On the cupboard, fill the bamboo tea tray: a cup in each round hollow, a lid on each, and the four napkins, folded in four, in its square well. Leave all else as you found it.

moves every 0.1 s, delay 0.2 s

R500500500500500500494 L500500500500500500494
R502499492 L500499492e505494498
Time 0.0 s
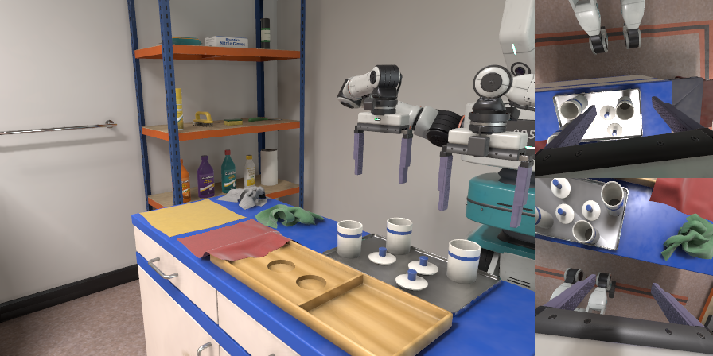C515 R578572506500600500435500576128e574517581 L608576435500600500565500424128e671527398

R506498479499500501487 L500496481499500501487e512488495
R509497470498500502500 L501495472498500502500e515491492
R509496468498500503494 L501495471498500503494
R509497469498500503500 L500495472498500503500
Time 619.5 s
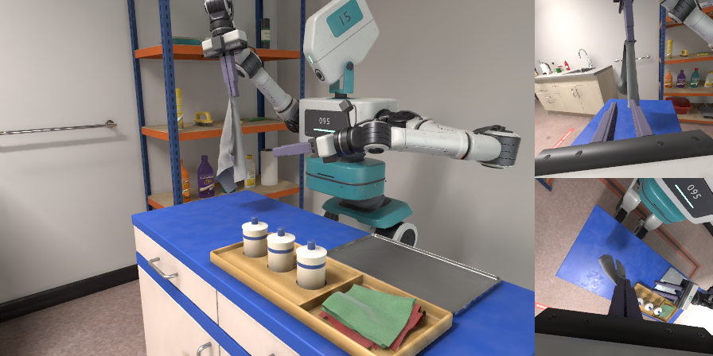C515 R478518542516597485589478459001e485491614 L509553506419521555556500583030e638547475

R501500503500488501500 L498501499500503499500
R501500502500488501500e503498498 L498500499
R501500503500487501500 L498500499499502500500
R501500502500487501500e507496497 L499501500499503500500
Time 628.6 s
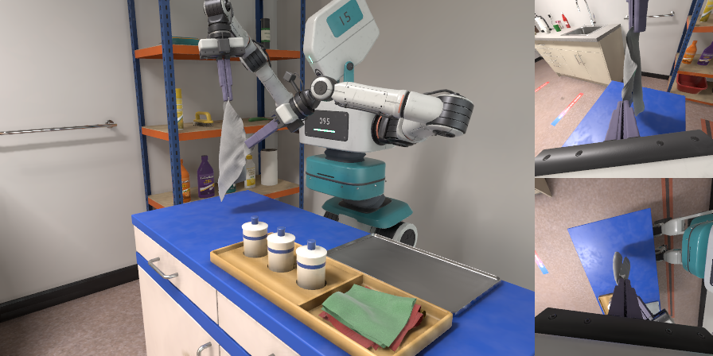C515 R473521543509599486596495529001e490485616 L488550523426559532541502591002e605527471

R490503496496496504500 L499490490489503495500
R490504496496496505500 L499490490489503495500
R490504496496496505500 L499490489489503496500
R490503496496496505500 L498490489489503496500
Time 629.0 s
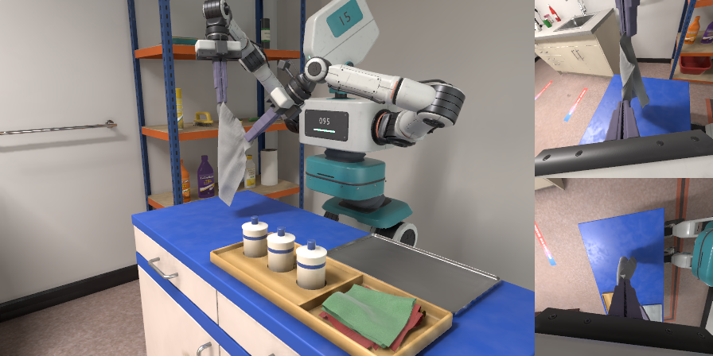C515 R469522542505598481594502534001e489485620 L488546519431567526546512588002e601522472

R490503496496495506500 L498490489489504496500
R490504496496495507500 L497490489489504496500
R490504495496496508500 L496490488489504496500
R489504495497496508500e501496507 L495490487488505496500
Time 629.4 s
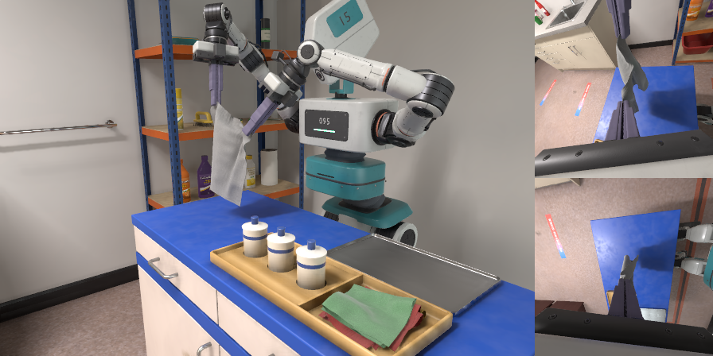C515 R464524540497597475590513541001e487485623 L487541513437576517553525581002e595516475

R488505494497495508500 L494491486488505497500
R488505494497496509500 L492491485489505497500
R489505494497496509500 L491491484489504496500
R489504494497495508500 L491491484488504496500
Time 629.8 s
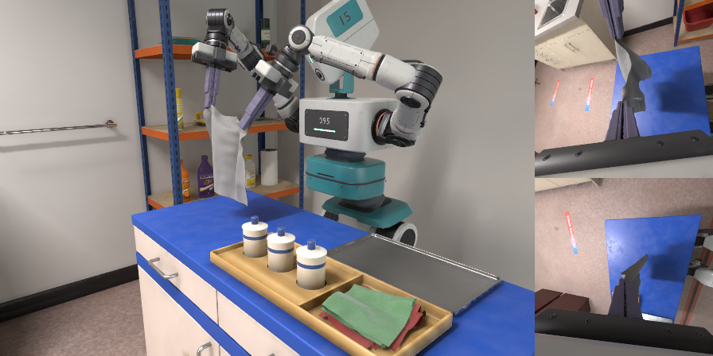C515 R459526537488594470585526546001e487484627 L485536508443582508560535572002e589511478

R488505494497495508500 L491491483488505497500
R488505494497496508500 L490491483489505497500
R488505493496496508500 L489491482489504497500
R489505493497496508500 L489491484489504497500
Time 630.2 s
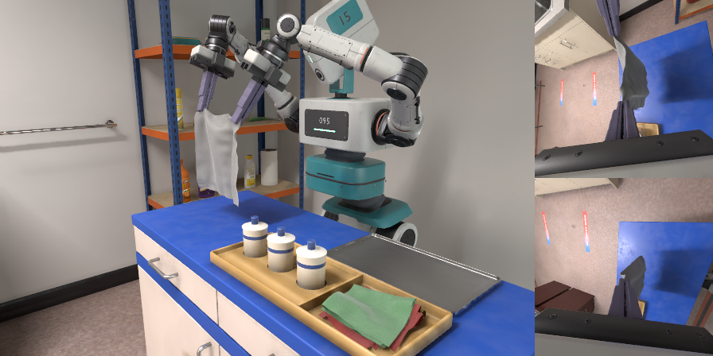C515 R454528535478591464578538550001e486484629 L481532500448585498567543561002e582506483

R493503496498497505500 L493495490493503498500
hold
L500500500
hold
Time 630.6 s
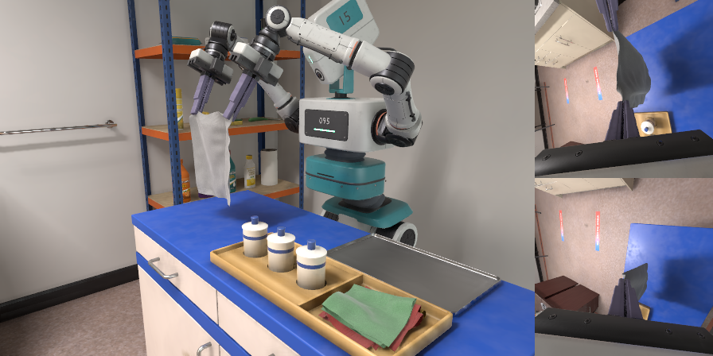C515 R450530533472587460571547552001e485484632 L477530495451587490572547552002e576503487

hold
hold
hold
hold
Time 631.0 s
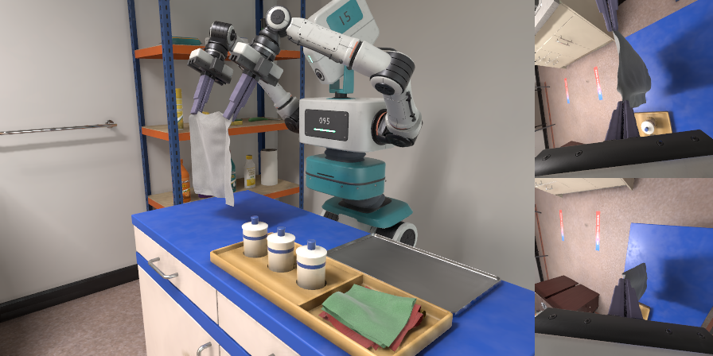C515 R450529533472587460571547552001e485484632 L477530495451586490572547552002e577503487

hold
hold
hold
hold
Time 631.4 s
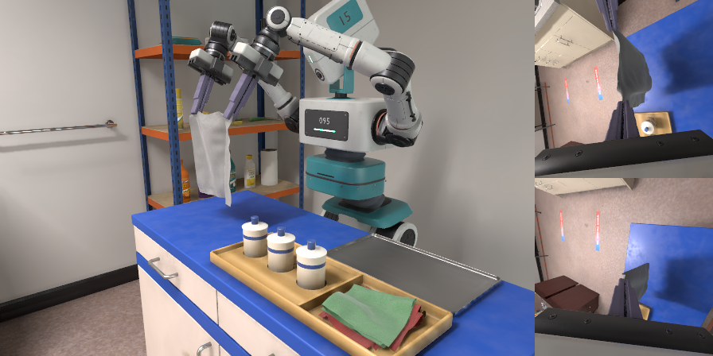C515 R450529533472587460571547552001e485484632 L477530495451586490572547552002e577503487

hold
hold
hold
hold
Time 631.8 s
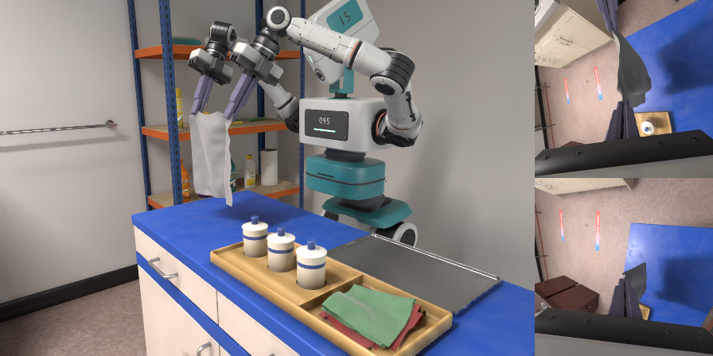C515 R450529533472587460571547552001e485484632 L477530495451586490572547552002e577503487

hold
hold
hold
hold
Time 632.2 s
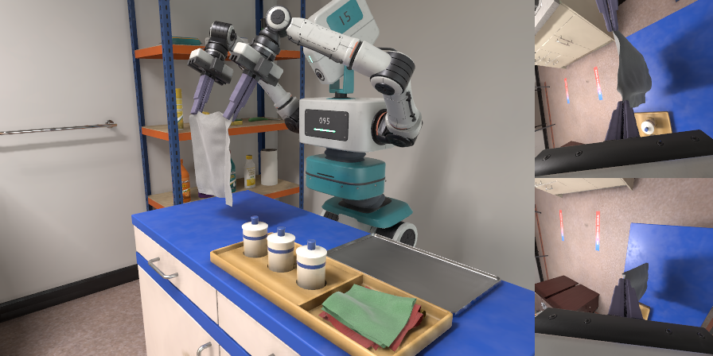C515 R450529533472587460571547552001e485484632 L477530495451586490572547552002e577503487

hold
hold
hold
hold
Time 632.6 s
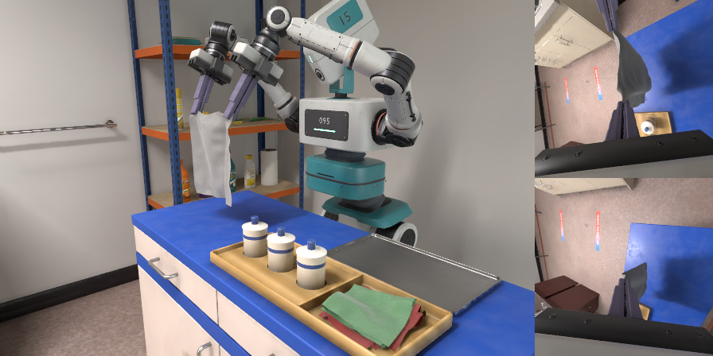C515 R450529533472587460571547552001e485484632 L477530495451586490572547552002e577503487

hold
hold
R498500500 L500500498
R496500501500500501500 L500500496
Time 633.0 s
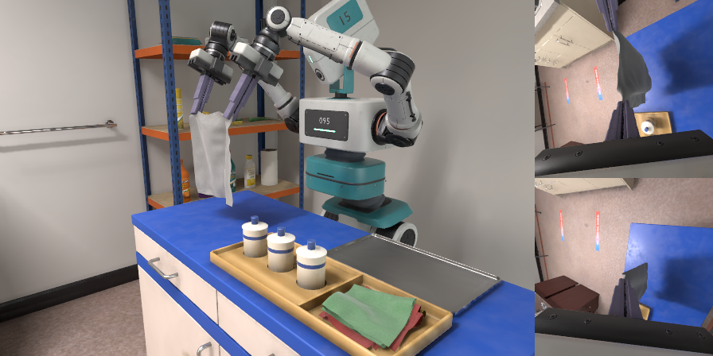C515 R450529533472587460571547552001e485484632 L477530495451586490572547552002e577503487

R495501502 L500500495
R496501502 L501500496
R495501502 L501500496499500501500
R495501503 L501500494
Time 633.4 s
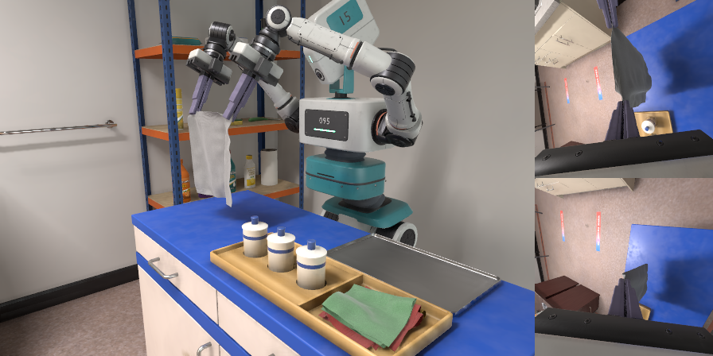C515 R449530533471587460571547552001e484485632 L477530494451586490572547552002e577504487

R494500503500501501500 L501501493
R500500500500500500500 L500500500500500500500
R501500500500500501500
hold
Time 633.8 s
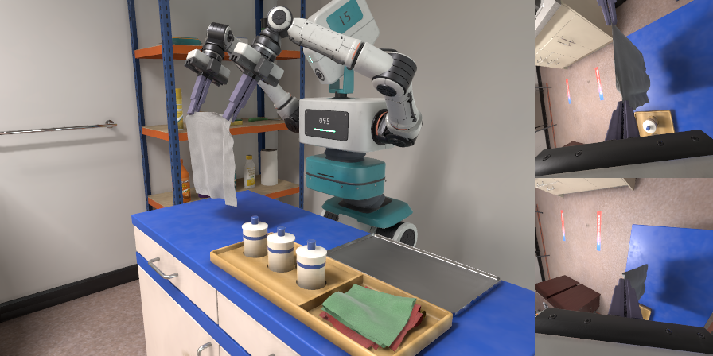C515 R447530533472587459571548552001e484485633 L477530493450586490571548551002e577504486

hold
hold
hold
hold
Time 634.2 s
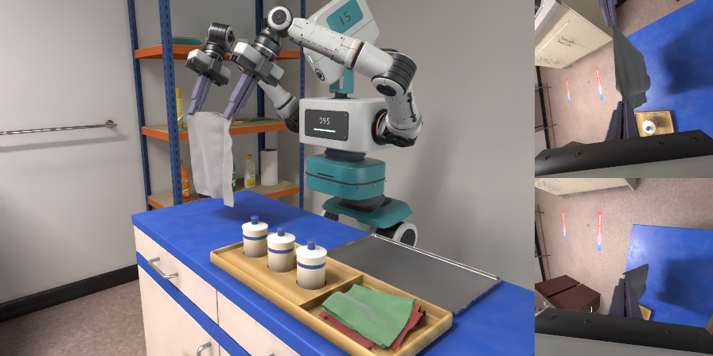C515 R448530533471586459571548552001e484485633 L477530493450586490571548551002e577504487

R500500501501501500500
hold
R499500501 L501500499
R499500501500500501500 L501500499499500500500
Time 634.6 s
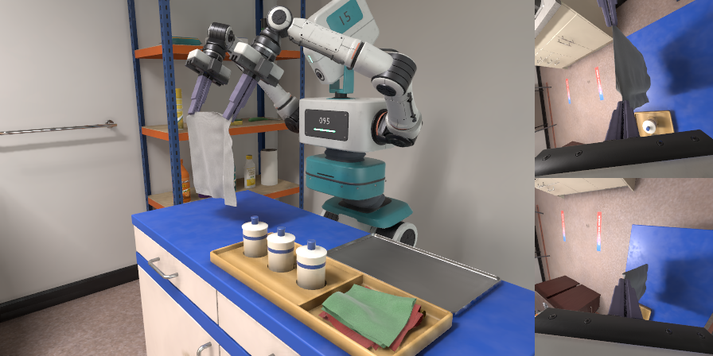C515 R448530533471587459571548552001e484485633 L477530493450586490571548551002e577504487

hold
hold
hold
hold
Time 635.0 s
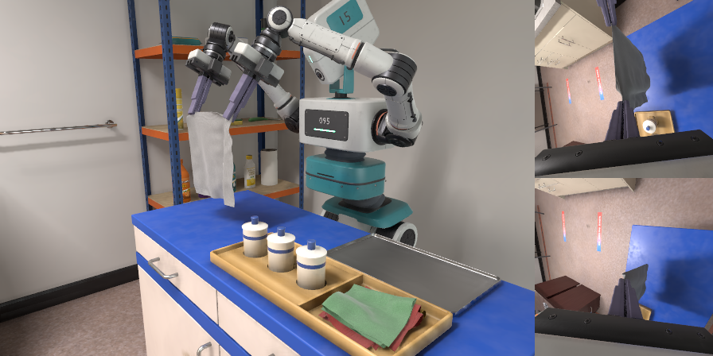C515 R448530533471586459571548552001e484485633 L477530493450586490571548551002e577504487

hold
hold
hold
R482504488499501502500 L484503486498499502500
R466508475497501505500 L467507473497499504500
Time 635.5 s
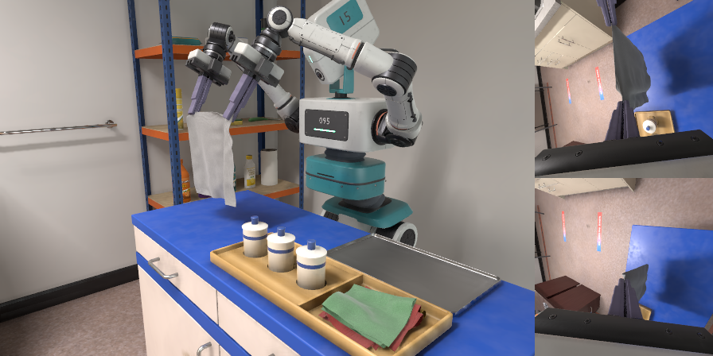C515 R448530533471586459571548552001e484485633 L477530493450586490571548551002e577504487

R459512469496500506500 L460512468496500505500
R460511471496500506500 L462512469495500506500
R463510473496500507500 L465510471495499507500
R465512474496501507500 L467512472495499506500
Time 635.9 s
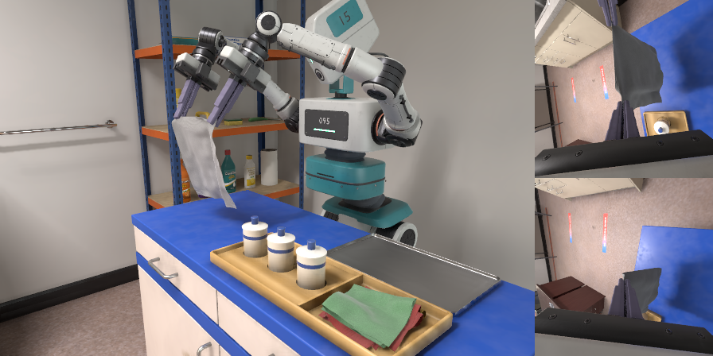C515 R437533525467584457569553550001e481490625 L466533485446583487569553550002e571507488

R468513477495501507500e496514480 L470514475495500506500
R471513480495500506500e497513484 L473514478495500506500
R476514483496500506500e496513489 L477514481495499506500
R480515486496501507500 L482515484495499506500
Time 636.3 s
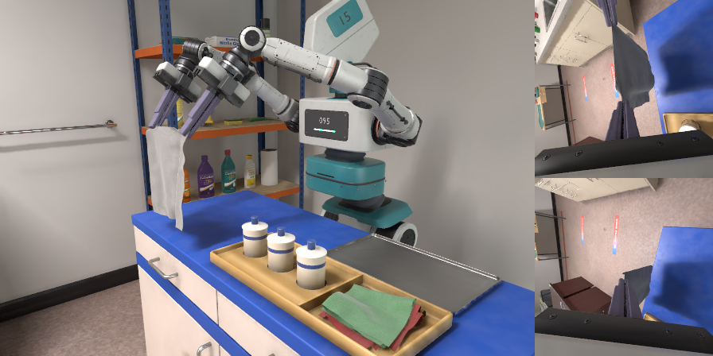C515 R422538514460578452564561546001e478497614 L451538474439577482564561546002e562512491

R485515491496501507500 L487516488495500506500
R491516495496500506500e491508506 L493516492496500506500
R495517498 L497518495
R498520500 L499520497
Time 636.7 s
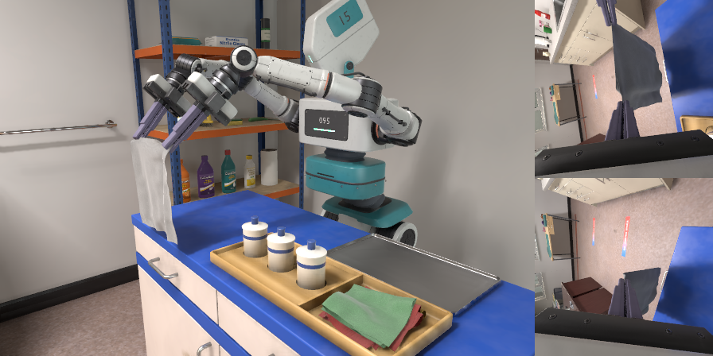C515 R414545507453571448558569542001e477502611 L443544467433570477559569542002e560518490

R499521501 L500521498
R499523501e492510503 L501524499
R499525501 L501525499
R499527501 L501527499
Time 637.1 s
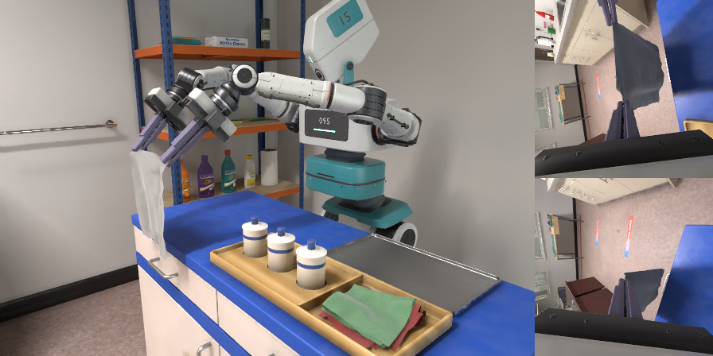C515 R413553507452569446556572541001e474505613 L442553466431568476556572541002e562522487

R499527501e494510502 L501526499
R499527502e491514502 L501527499
R499526502 L501527499
R499525501 L502526499
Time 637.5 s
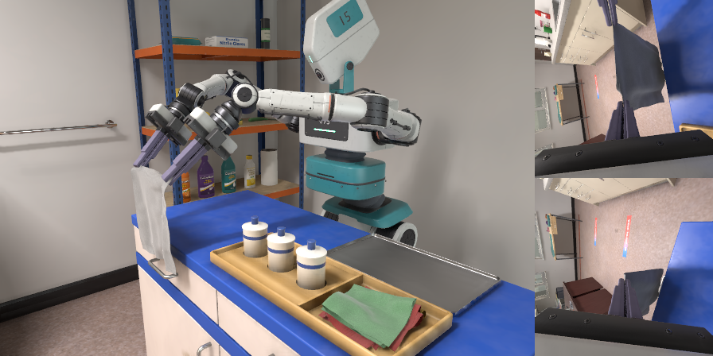C515 R413564507452569446556572541001e471509614 L442564467431568476556572541002e563526485

R499524501e495511500 L502524499
R500522502e493514502 L501523499
R500521503 L502521500
R502520503 L504520501
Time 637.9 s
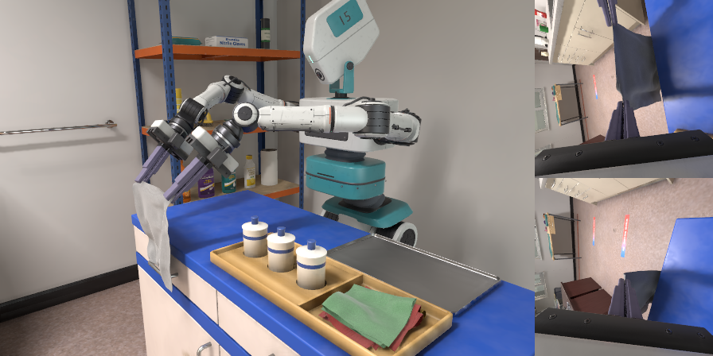C515 R413575507452569446556572541001e468514614 L442575467431568476556572541002e564531483

R504519504 L507520502500499499500e504503497
R505520506501501499500e496507504 L508520503e504502497
R507519508e494510507 L509518505501500499500
R509518509501500499500e494508507 L511518506
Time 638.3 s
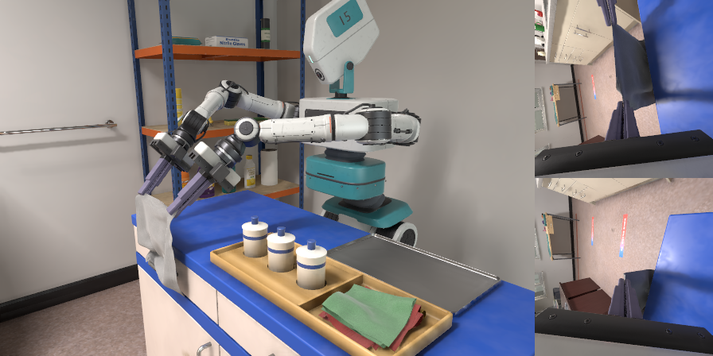C515 R415584508452569446556572541001e466518614 L444584468431568476557572541002e565534482

R510516509 L512517506
R510514510 L513515507500499499500
R511513510501501499500 L513514507
R511511510 L513511507501500498500
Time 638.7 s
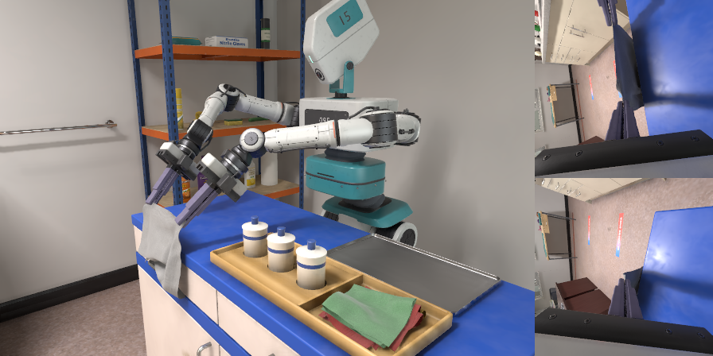C515 R419591511453570446557571542001e464521617 L448591471431569477557571541002e568536480

R510509510501501499500 L513509508
R511507510502500498500 L513507508501499498500
R512506511502500498500 L514506508501499498500
R513505512502501498500 L515505509501500498500
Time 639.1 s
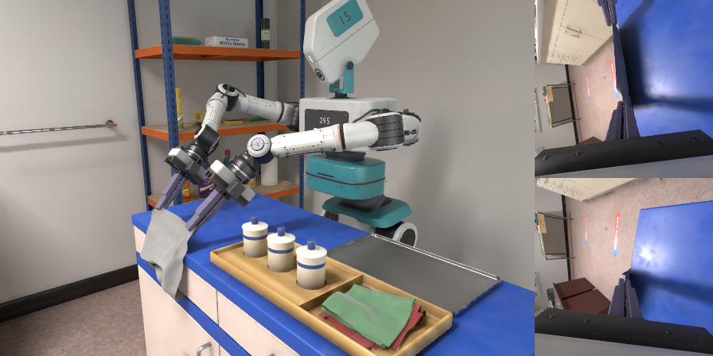C515 R424596515454571447558570542001e463521620 L453596474433570477558569542002e572537478

R514504512 L516505510502500498500
R515504512502501498500 L517504510
R515504513502500498500e501493507 L517504510501499497500
R515504514502500498500 L517504511501500497500
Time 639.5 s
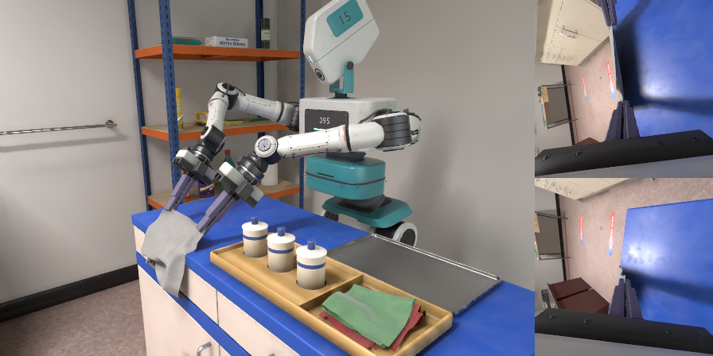C515 R430598519456573449560567543001e463520623 L459598479435573479560567544002e575537476

R516504514 L518504511501500498500
R516504514502501498500 L518503511502500498500e509495497
R516503514502501498500 L518504511502499497500
R516503514502500498500 L518504512
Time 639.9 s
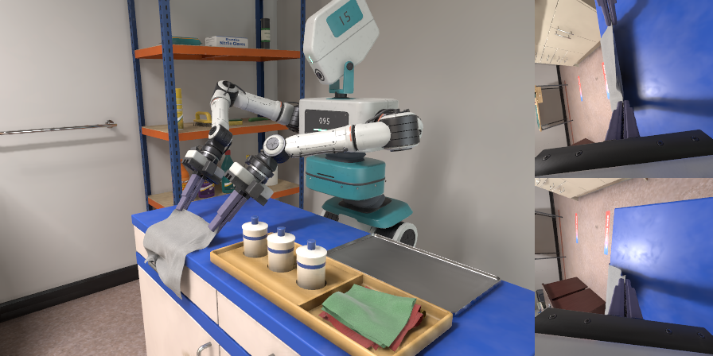C515 R436600524458575450562565545001e463518626 L465600483436575480562565544002e579536474

R516504513 L517504512501500498500
R515503513501501499500 L517503511
R515503514501501499500 L517503511
R516503514e501495506 L518503512500499498500
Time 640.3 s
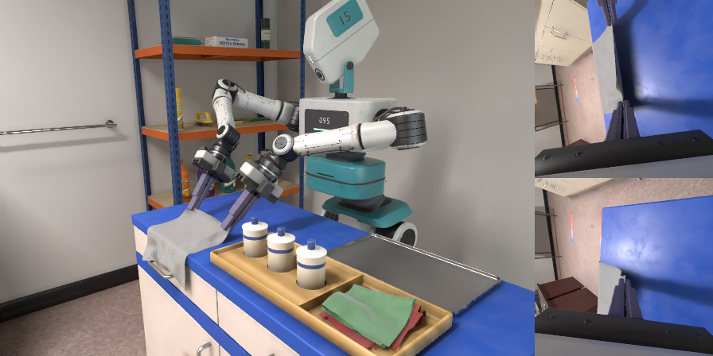C515 R443601529460578451563562546001e462516630 L473601489438577481563562546002e583535473

R517503514501500499500 L519503512501499498500
R517503514502501499500 L518502512
R516503514502501499500 L518503512501500499500
R516503514 L518503512501500498500
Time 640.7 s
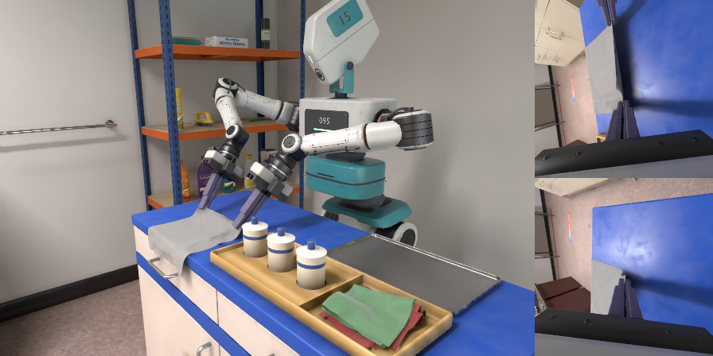C515 R452603535461578452564561547001e462515633 L481603495440578482564560547002e586535472

R517503514501500499500 L518503512e506496499
R518503515 L519503513
R518503515501501499500 L519503513501499498500
R516503514e502496502 L518503512
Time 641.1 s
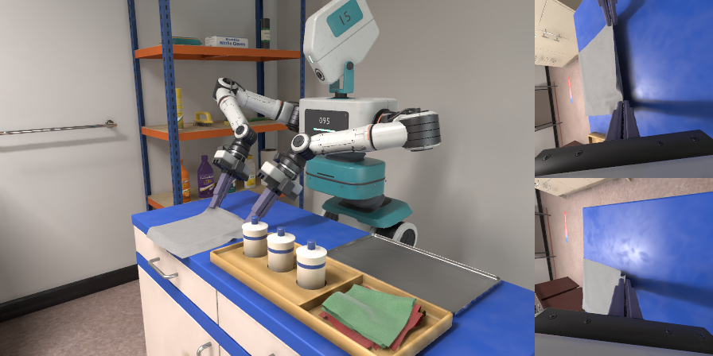C515 R459604541462580453565559547001e462515635 L488604500441579483565559547002e590535471

R510502509e502496501 L512501507
R504500504501500500500
hold
hold
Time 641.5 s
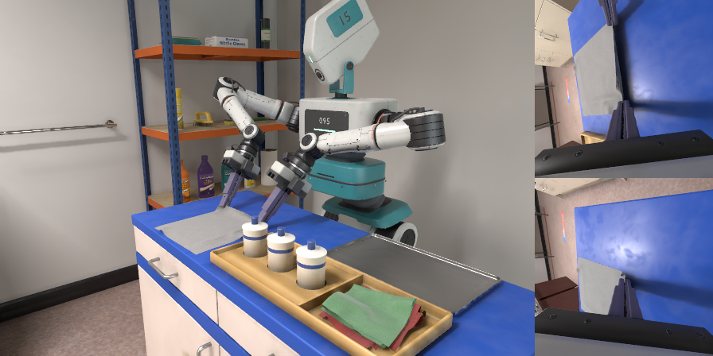C515 R466605546463580453566558547001e462514636 L495605505442580484566558548002e592535471

hold
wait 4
R497500499501500500510 L499500498500500500510
R495499498501501499516 L497499497500500499516
R496498498 L498499497
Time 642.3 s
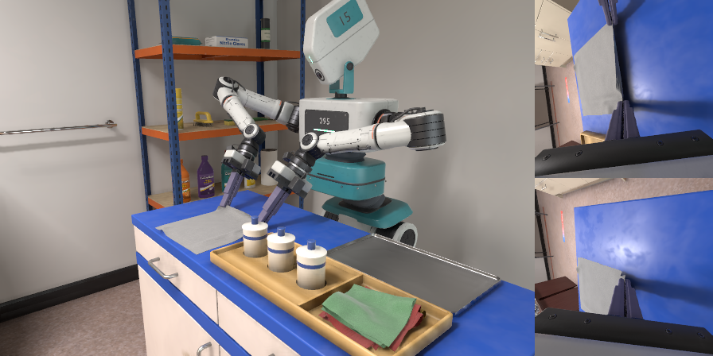C515 R466605546463580454566558548001e463514636 L495604505442580484566558548002e592535471

R498497500501500500518 L499497498500500499518
R502493502 L502493500
R504489505 L505489502
R506484508 L510484503
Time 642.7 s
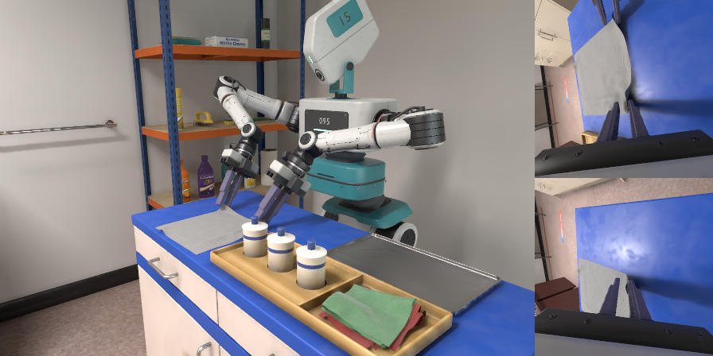C515 R465603545463581455567557548019e463513636 L494603504443581484567557548020e592535471

R508481509 L513482504
R506487506 L509488502
R502496503500500500503 L503496501500500500503
hold
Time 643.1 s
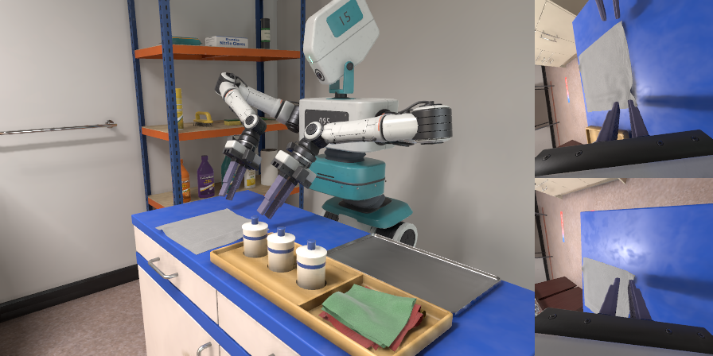C515 R468596548463581454566557548019e464510640 L499597505443580484567557548020e595532471

hold
hold
hold
hold
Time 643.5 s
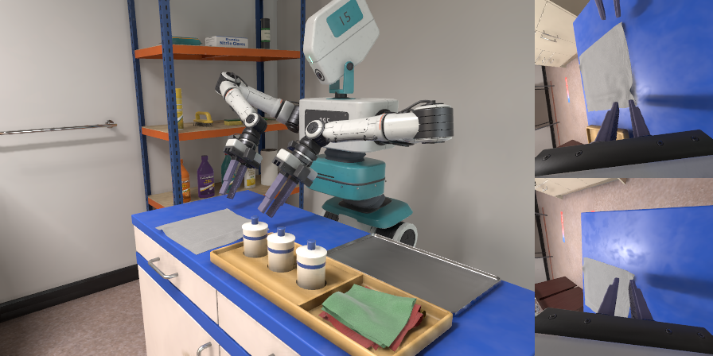C515 R468596549463581454567557548022e464509641 L499596505443580484567557548023e596532471

hold
R497493497504499496503 L497492499503499496500
R494485494508498492505 L494484498506498492505
R493482492509498490500 L492482497508497490500e486483506
R493484491508498490506 L491485496508497490507
R491489490508497490500 L490488494508497490500
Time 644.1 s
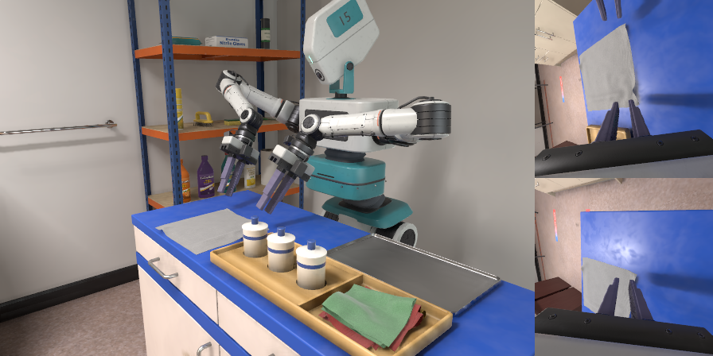C515 R466593548469586459569550552024e465507641 L498593505448584487569551552023e594529471

R490494490508497491500 L490492494508497490510
R489497489507498491500 L488496493507498491500
R488499487507500492505 L487500491507500492500
R485500486507500493500 L485501489506500493500
